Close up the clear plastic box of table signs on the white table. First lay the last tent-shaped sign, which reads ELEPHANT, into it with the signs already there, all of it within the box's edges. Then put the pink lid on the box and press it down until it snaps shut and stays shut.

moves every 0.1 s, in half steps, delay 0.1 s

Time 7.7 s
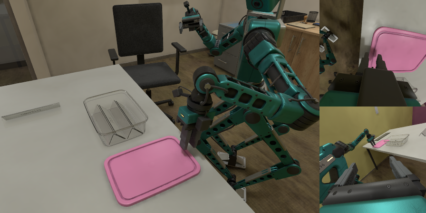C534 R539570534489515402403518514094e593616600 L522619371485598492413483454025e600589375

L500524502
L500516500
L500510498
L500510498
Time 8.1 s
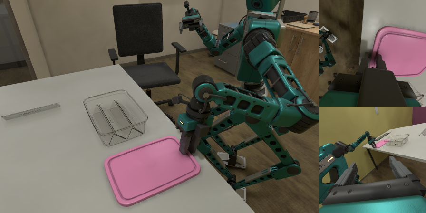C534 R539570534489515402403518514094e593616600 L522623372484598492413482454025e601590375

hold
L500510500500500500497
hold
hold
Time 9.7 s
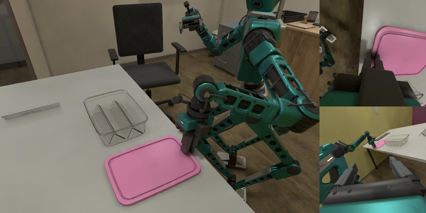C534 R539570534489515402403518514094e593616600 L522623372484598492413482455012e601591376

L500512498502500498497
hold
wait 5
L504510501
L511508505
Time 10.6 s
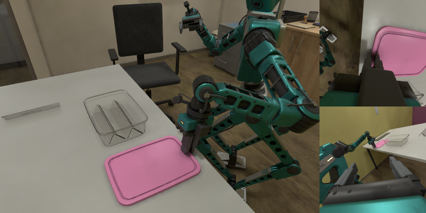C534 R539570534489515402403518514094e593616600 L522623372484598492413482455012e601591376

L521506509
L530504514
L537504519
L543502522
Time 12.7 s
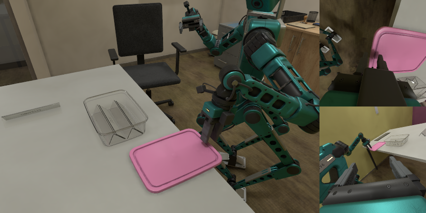C534 R539570534489515402403518514094e593616600 L540619380480597491413478456030e617597382

L510492485494508529500
L514498482492508531500
L516502482492508533500
L517502479492510533500e546554574
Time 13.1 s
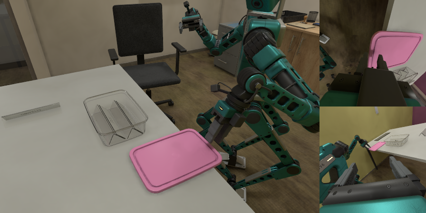C534 R539570534489515402403518514094e593616600 L543617377455589488419454463030e630606395

L517504479492510531500e529562581
L518506481492510531500e521556582
L520506481492510533500
L520506481492510533500
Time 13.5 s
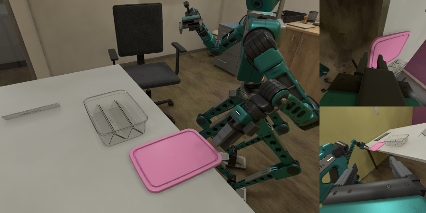C534 R539570534489515402403518514094e593616600 L548618372434574487431433473030e636618413

L518506481492512531500
L518508481492512531500
L516508484492510533500e507516550
L514508484492510533500
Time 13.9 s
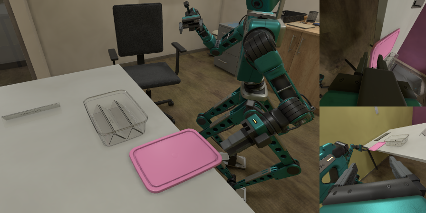C534 R539570534489515402403518514094e593616600 L552619368417554489448417482030e638623426

L512508486492512531500
L511508488492512531500
L507508489492512531500
L503508492492512531500
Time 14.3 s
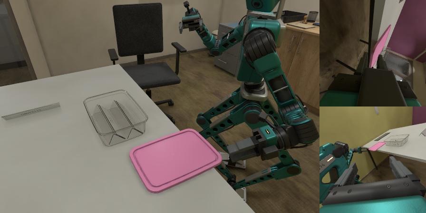C534 R539570534489515402403518514094e593616600 L554621366405532495469405491030e634628432

L499506494492512531500
L497508496494512531500
L494506497496510529500
L492504499495510523500
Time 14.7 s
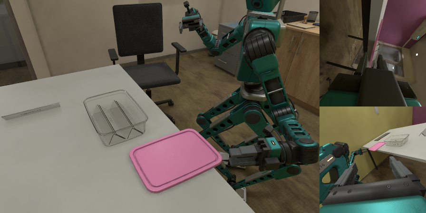C534 R539570534489515402403518514094e593616600 L553623364400509502491400498030e626632433

L494504499496508517500
L496504499497504510500
hold
hold
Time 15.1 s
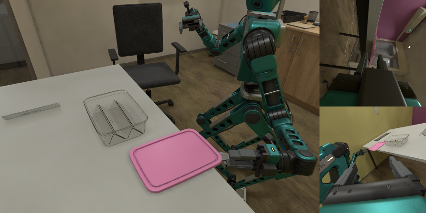C534 R539570534489515402403518514094e593616600 L552623364400500506500400500030e623634432

L500500500500500500500
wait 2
L496500503
L490500503
L482500504500498500500
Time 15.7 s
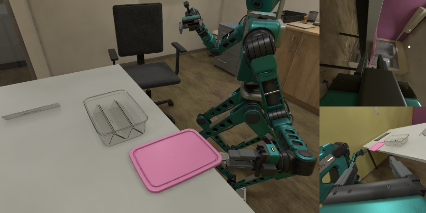C534 R539570534489515402403518514094e593616600 L552623365400500506500400500030e622634432

L475500505
L471500506
L468500504
L470500504
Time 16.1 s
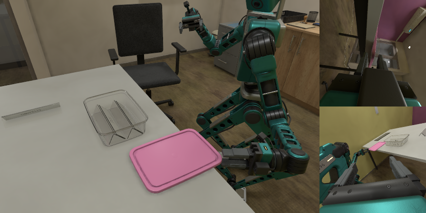C534 R539570534489515402403518514094e593616600 L546623365400500505500400500030e620635433

L474500503
L482500500
L490500501
L496500501
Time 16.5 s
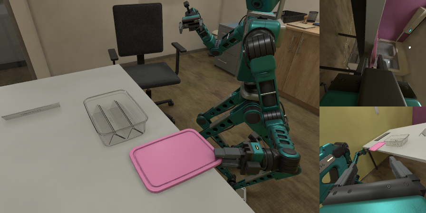C534 R539570534489515402403518514094e593616600 L541623366400500505500400500030e618636432

L498500500
L500500500500500500470
hold
hold
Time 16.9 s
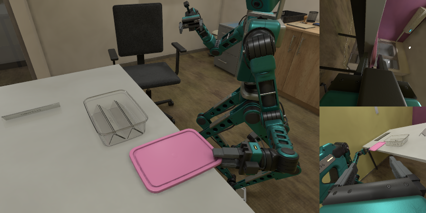C534 R539570534489515402403518514094e593616600 L541623366400500505500400500022e618636432

hold
hold
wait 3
L500494500
L500486500
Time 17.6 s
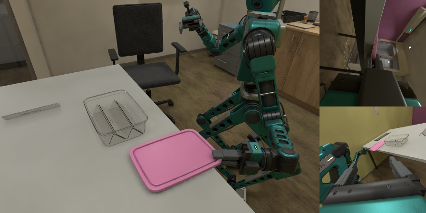C534 R539570534489515402403518514094e593616600 L541623366400500505500400500012e618636432

L500470498
L498456500
L494440503
L487430508498500502500
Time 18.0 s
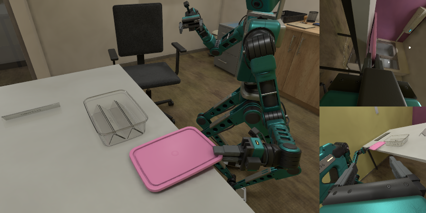C534 R539570534489515402403518514094e593616600 L541616366400500505500400500012e619635430

L474424516497500505500
L459422524497500508500
L444426534495502511500
L433430541491502511500
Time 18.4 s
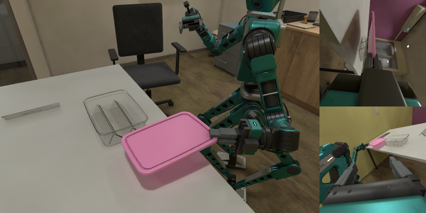C534 R539570534489515402403518514094e593616600 L533599370400496505504400503008e617634426

L429436544491502509500
L426438546489502510500e453504480
L424442547487500508500e448502477
L424446549487500506500e450498472
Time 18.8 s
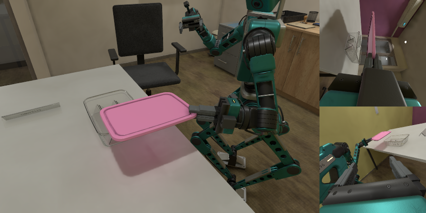C534 R539570534489515402403518514094e593616600 L519587379401491507510401509008e610635422

L422452551486500504500
L418456551484498502500
L416460552482496498500
L416464552479496497500
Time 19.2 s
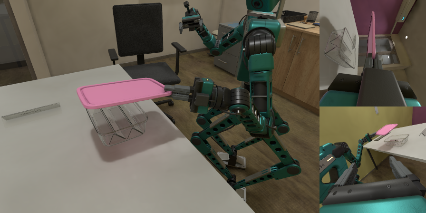C534 R539570534489515402403518514094e593616600 L499575391401489507512403522008e595633413

L414470554477496495500
L414476554475496491500
L412480552474494489500
L412486550472492488500
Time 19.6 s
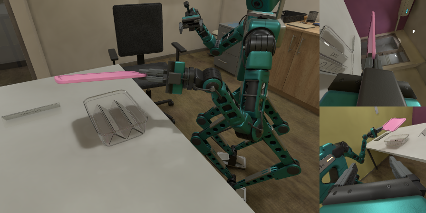C534 R539570534489515402403518514094e593616600 L480568402400495505506408539008e577627406

L414492550470492484500
L417494545469492482500
L421498541471490480500
L424502538471490480500
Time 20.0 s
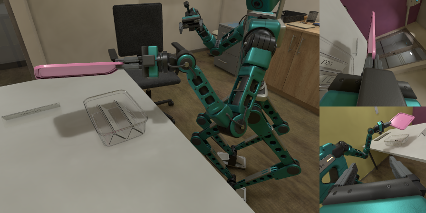C534 R539570534488515402403518514094e593616600 L461565413400508498493419558008e559617403

L430506536471492480500
L434508533471492478500
L437508529470492476500
L441508526470492476500
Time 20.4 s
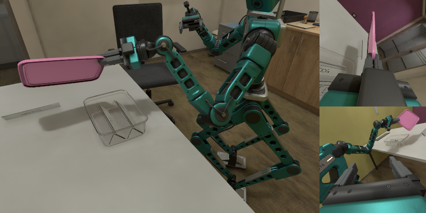C534 R539570534488515402403518514094e593616600 L446566421403522488476436573008e544605405

L443508524473492477500
L445510524473494477500
L448510521472494475500
L452508519472494475500
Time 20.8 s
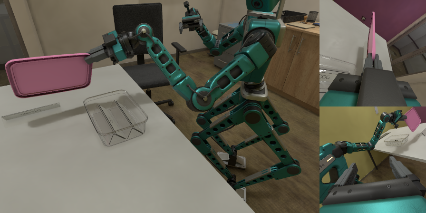C534 R539570534489515402403518514094e593616600 L434567425409535477462458583008e531595414

L452508519472496475500
L454508516472496475500
L456508516472496475500
L459506514474498475500
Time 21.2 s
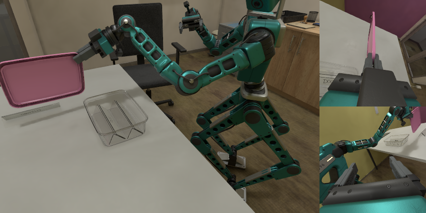C534 R539570534489515402403518514094e593616600 L423569429418546465453484587008e522584426

L463506511477498477500
L469506510479498481500
L479504509486498486500
L487502506491500491500
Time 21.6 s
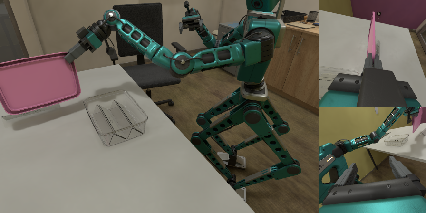C534 R539570534489515402403518514094e593616600 L416570431427552456451505587008e519575435

hold
hold
hold
L500508500500502502500
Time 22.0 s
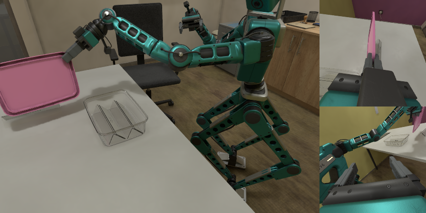C534 R539570534489515402403518514094e593616600 L414570432429553454451510587008e518572438

L498516502502504502500
L497528505504508501500
L497536506505512503500
L495542507505512503500
